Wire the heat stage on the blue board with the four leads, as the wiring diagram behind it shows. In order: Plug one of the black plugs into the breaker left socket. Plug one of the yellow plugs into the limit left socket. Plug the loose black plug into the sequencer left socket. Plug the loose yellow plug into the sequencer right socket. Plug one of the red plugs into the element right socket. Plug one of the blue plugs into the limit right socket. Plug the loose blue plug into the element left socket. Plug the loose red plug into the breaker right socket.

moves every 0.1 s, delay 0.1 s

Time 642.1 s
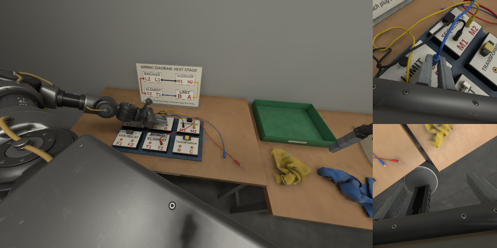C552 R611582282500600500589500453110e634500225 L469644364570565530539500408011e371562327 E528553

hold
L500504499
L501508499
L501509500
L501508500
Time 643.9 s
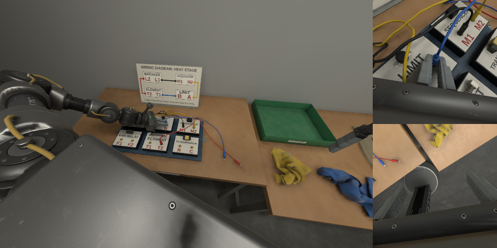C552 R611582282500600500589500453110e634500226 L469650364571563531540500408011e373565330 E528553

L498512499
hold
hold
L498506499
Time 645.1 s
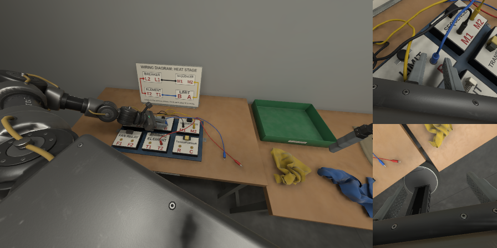C552 R611582282500600500589500453110e634499225 L468649363570565530540500408030e372564328 E528553

L516460504495493509500
L534465510493490514500
L544474514491488517500e561477560
L551484516489486519500e588468572
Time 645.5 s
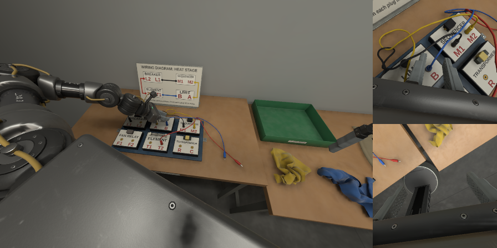C552 R612582282500600500589500453110e635500226 L474635365558575531549499413030e374559331 E528553

L553491514487484520500
L554496509486483520500
L555499503484482520500
L554502493483481520500
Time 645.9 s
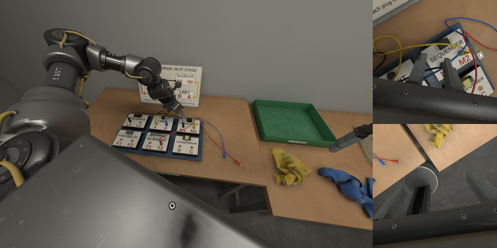C552 R611582282500600500589500453110e634499225 L493631369531592525566499425030e409546355 E528553

L554505484481481519500
L551507474481482517500
L548508466480483514500e586498491
L544509460480484512500e576500486
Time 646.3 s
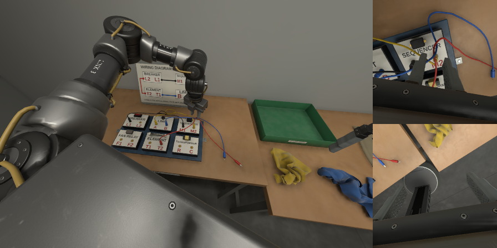C552 R611582282500600500589500453110e634499225 L514633363504600505583500444030e451541361 E528553

L541509457481485511500e566508484
L539512453481485510500e556517484
L539514451480485508500e550520483
L538517454480486507500e546524481
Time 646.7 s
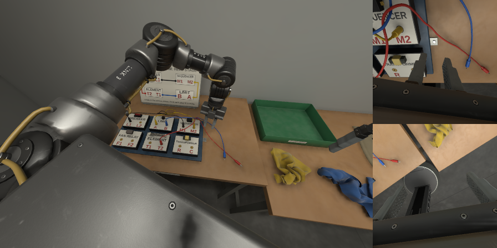C552 R611582282500600500589500453110e634499226 L528637348492598481592500460030e478544355 E528553

L538520457481486506500e543531480
L534523464483488504500e536535480
L531523471485489503500e533534479
L525522480487491502500
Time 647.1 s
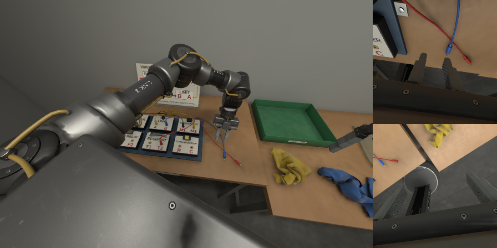C552 R611582282500600500589500453110e634499225 L543644332490589456597500478030e495555347 E528553

L519519487491493501500
L511511494495496500500
hold
hold
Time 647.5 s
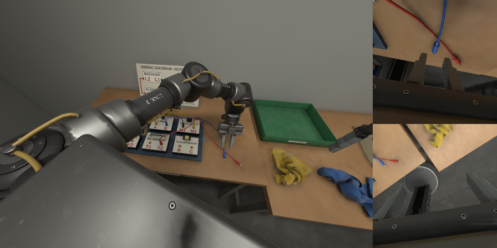C552 R611582282500600500589500453110e634499225 L551652325493582443599500487030e504564340 E528553

hold
L500500501
hold
hold
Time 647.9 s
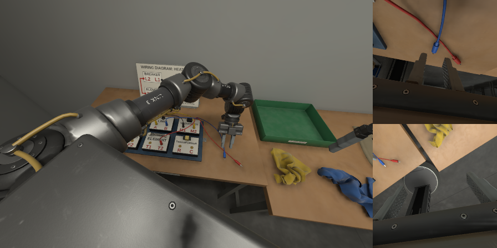C552 R611582282500600500589500453110e634499225 L551652325493582443599500487030e504565340 E528553

L499504495500500500496
L498508490500500500491
L497512486
L497514485500500500492
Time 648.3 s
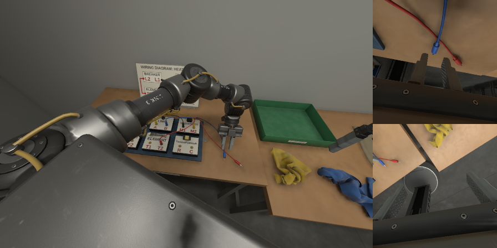C552 R611582282500600500589500453110e634500226 L551654323493582443599500487021e503566340 E528553

L497515486
L498515489
L498514493
L499512497
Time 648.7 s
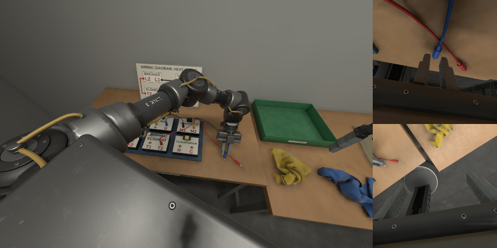C552 R611582282500600500589500453110e634500225 L550659318493582443599500487018e502570341 E528553

L500508502
L501504505
hold
hold
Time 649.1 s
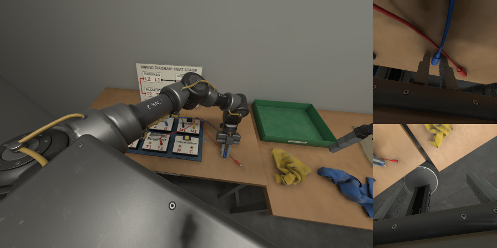C552 R611582282500600500589500453110e634500225 L550662319493582443599500487018e503573339 E528553

L500500500
L500500500500500500482
hold
hold
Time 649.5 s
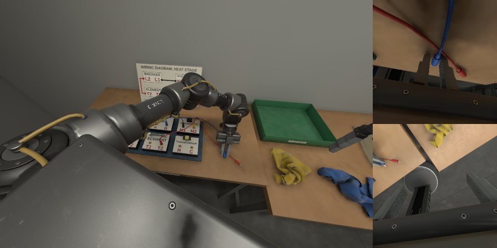C552 R611582282500600500589500453110e634500225 L550662319493582443599500487018e503573339 E528553

hold
hold
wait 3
L496486503502503500500
L491471506504506499500
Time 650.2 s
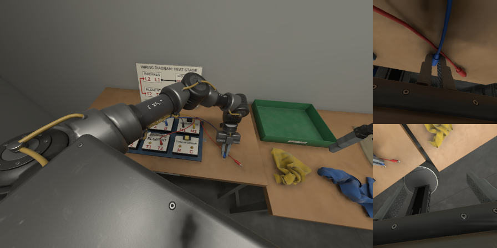C552 R611582282500600500589500453110e634500225 L550662319493582443599500487011e503573339 E528553

L486457513507509499500
L481452520508511498500
L477451528510515497500
L473455534512518496500
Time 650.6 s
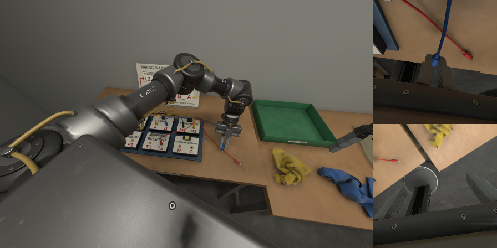C552 R611582282500600500589500453110e634500225 L544646325488587452597499475011e498560345 E528553

L469461539515521495500
L465466542516523493500
L460473542517526490500
L456478541517528488500e445461516
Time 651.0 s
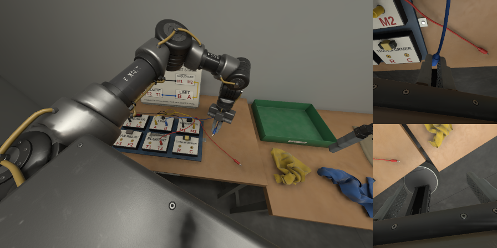C552 R611582282500600500589500453110e634500226 L532631340485596475586499448011e488541350 E528553

L452483537516529486500e434467516
L451486531515530484500e424475514
L449491521513530482500e412486512
L447494512512531480500
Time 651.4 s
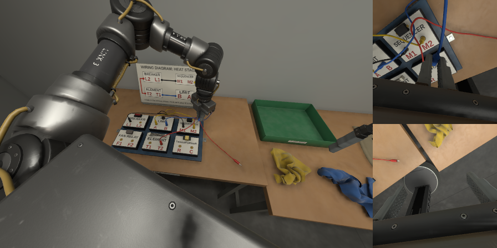C552 R611582282500600500589500453110e634499225 L514625354500600500558500419011e463528356 E528553

L445496502509530479500
L445498495507529479500
L444500487505528479500
L446501482503528479500
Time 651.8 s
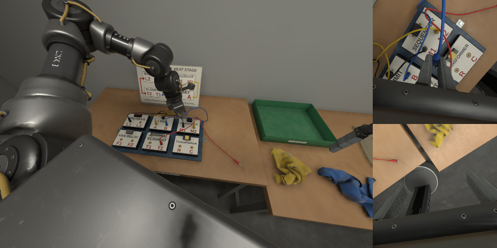C552 R611582282500600500589500453110e634499225 L493623354529595506522500402011e422531356 E528553

L446502478501528479500
L447503476499527480500
L447507474497528479500
L447511474495528479500
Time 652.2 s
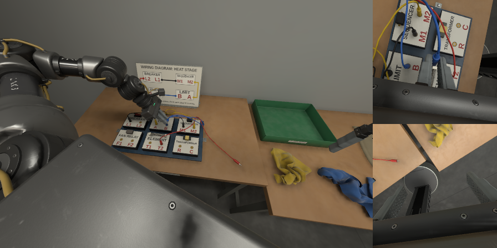C552 R612582282500600500589500453110e635499225 L475624347551586494490500401011e381547338 E528553

L449518476493528480500
L454525478492527482500
L466532483493522486500
L479535487494517490500
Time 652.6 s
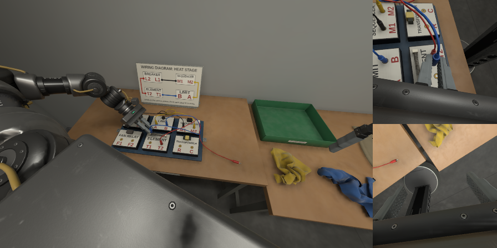C552 R612582282500600500589500453110e635499226 L453632336566565463451500413011e367556321 E528553

L491532492496511494500e517508521
L497526495497507497500e515511517
L499515497
L499506499500501499500
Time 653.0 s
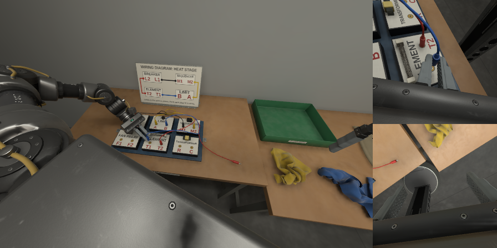C552 R611582282500600500589500453110e634499225 L449643333565558450439499421011e371559328 E528553

L500500500
hold
hold
hold
L500503500
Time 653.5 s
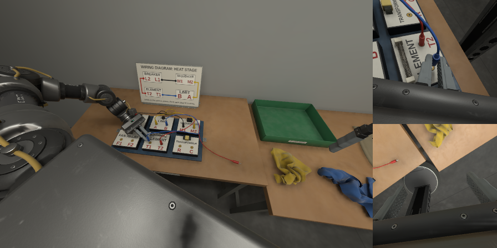C552 R611582282500600500589500453110e634499225 L449644333565557450439500421011e372560329 E528553

L500507500
L500508500
L501507500
L500506500
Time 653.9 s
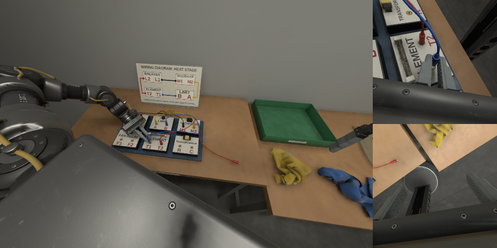C552 R611582282500600500589500453110e634499225 L449646333565557450439500421011e373560330 E528553

L500506500
L500505500
L500504500
L500504500
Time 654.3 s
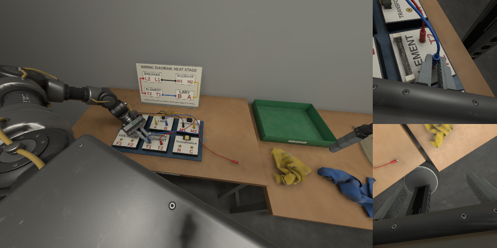C552 R611582282500600500589500453110e634499226 L449648333565557450439500421011e374561331 E528553

hold
hold
hold
L500503500
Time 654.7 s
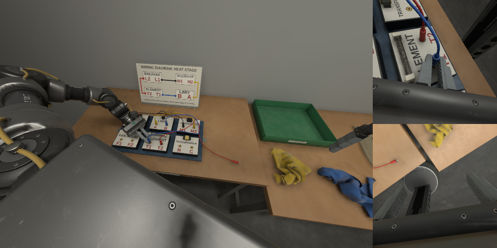C552 R611582282500600500589500453110e634499226 L449649333565557450439500421011e374561331 E528553

L500506500
L499508500
L499509500
L499510500
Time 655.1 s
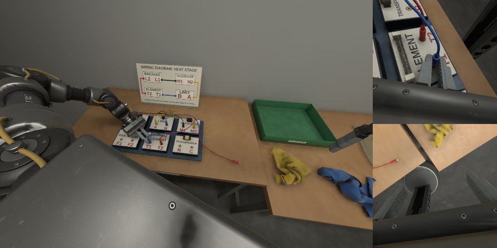C552 R611582282500600500589500453110e634499226 L449649334566556450439500421011e374562331 E528553

L499511500
L499510500
hold
hold
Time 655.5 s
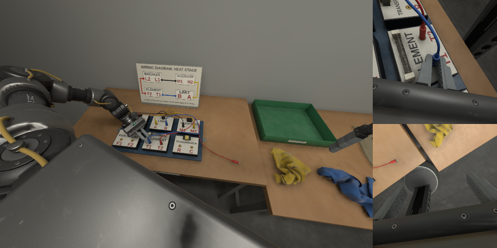C552 R611582282500600500589500453110e634500226 L449650334566556450439500421011e375562332 E528553

hold
L499504500
L499500500501500502519
hold
hold
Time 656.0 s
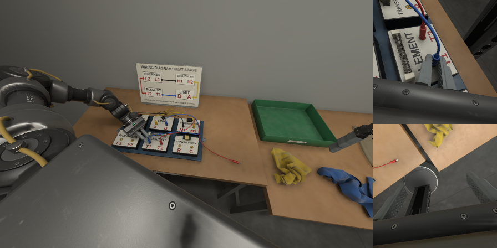C552 R611582282500600500589500453110e634499226 L449650333566556450439500421011e375562332 E528553

hold
L499497501
L494490508500499501500
L490480516501496502500
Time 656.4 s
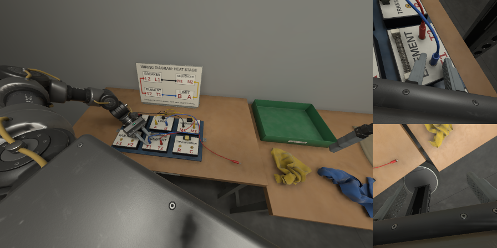C552 R612582282500600500589500453110e634499225 L449650333565557450439500421030e375562331 E528553

L500468521503489505500
L516459521505482508500
L532459523506475511500
L540466524506470514500
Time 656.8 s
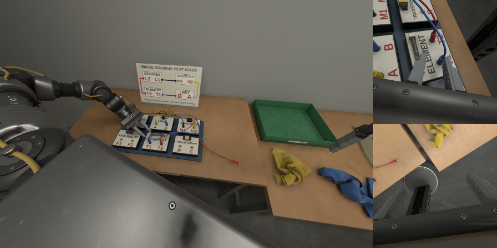C552 R612582282500600500589500453110e635499225 L449639340567563461450499414030e369558324 E528553

L544476526505467516500
L545484526503466517500
Re500500501 L544491524501466517500e536487542
L542495522499466517500e552482552
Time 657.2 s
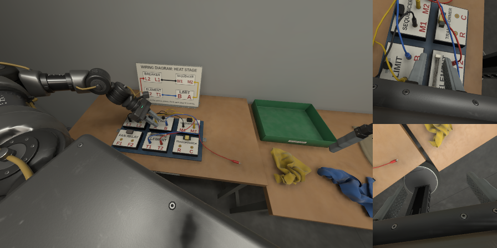C552 R611582282500600500589500453110e634499226 L463629349564576489483499401030e370556327 E528553

L541497519498465517500e568476558
L540498516496465517500
L540499512494465516500
L538501509492465516500
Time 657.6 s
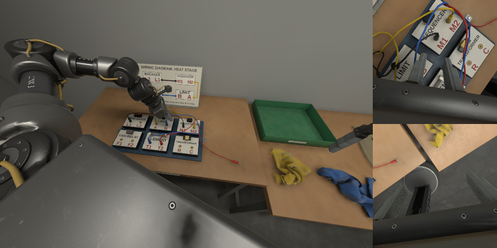C552 R612582282500600500589500453110e635499226 L479628357544589512528499404030e394548347 E528553

L537502503490465515500
L536502498489465514500e589481517
L535503491488465512500e580487508
L534504486486465510500e569490502
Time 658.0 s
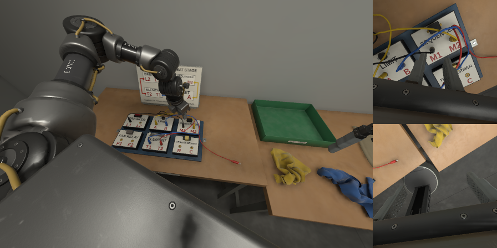C552 R611582282500600500589500453110e634500225 L496628359515598514572499431030e430539359 E528553

L534505481485465508500e560493498
L534505477484466506500e548501497
L535506472483466505500e538511498
L534506469482466503500e527519499
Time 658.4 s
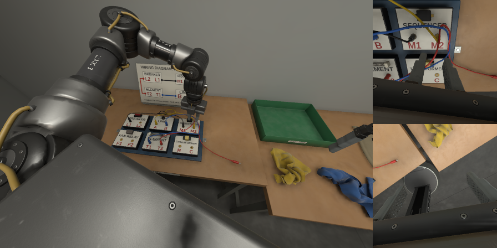C552 R611582282500600500589500453110e634500226 L509630353500600498596500471030e454536360 E528553

L534507465482466500500
L534509463483466498500
L535510461483466496500
L536512461483465495500
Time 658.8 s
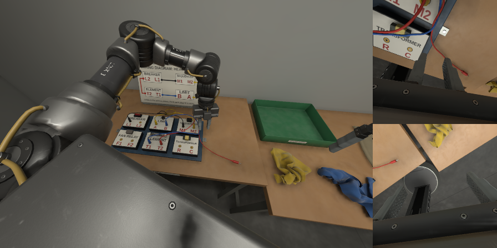C552 R611582282500600500589500453110e634500225 L521632342503597478599500511030e461545360 E528553

L536514461484465492500
L537516462485466490500
L537518464486466489500
L537521468487466488500
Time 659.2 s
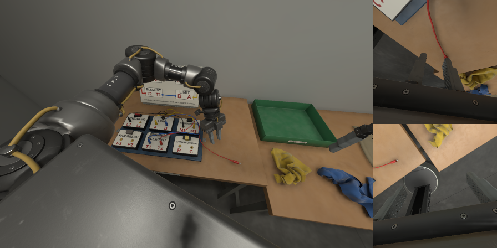C552 R611582282500600500589500453110e634500225 L537638325527588462581500559030e458562360 E528553

L536524474490468487500
L532526481492472487500
L527524487495477489500
L520521493496482491500
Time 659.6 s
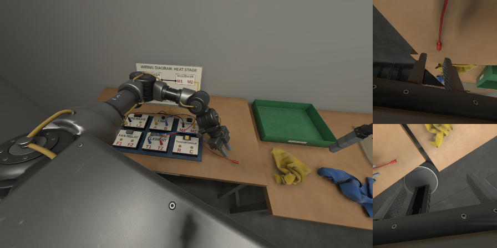C552 R611582282500600500589500453110e634500225 L551647314556576467550501587030e455583357 E528553

L512512497
L504506500500496498500
L501500501501499499500
hold
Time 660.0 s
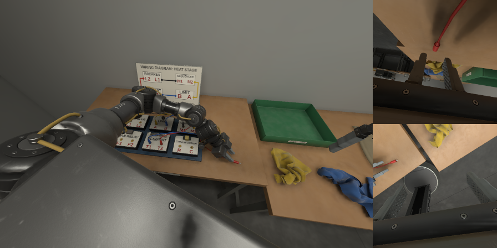C552 R611582282500600500589500453110e634500225 L557652313566571474536501593030e453594353 E528553

hold
L505506498500500500495
L511513495500500500491
L515518494
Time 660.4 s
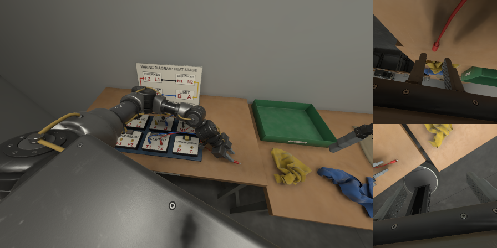C552 R611582282500600500589500453110e634500225 L557653313566571475535500594030e453594353 E528553

L515519494
L511517496
L506514497
L502507500
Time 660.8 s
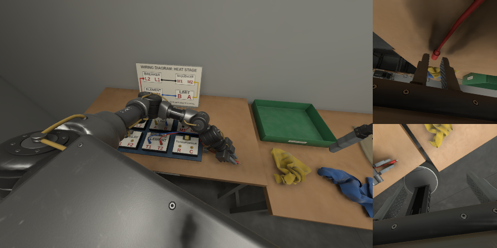C552 R611582282500600500589500453110e634499225 L562659310566571475535500594021e458599349 E528553

L500503500
hold
L500500500500500500478
hold
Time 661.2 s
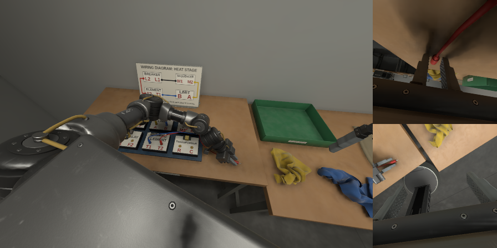C552 R611582282500600500589500453110e634500225 L563662310566570475535500594021e459601348 E528553

hold
hold
hold
hold
L494487502501503502500
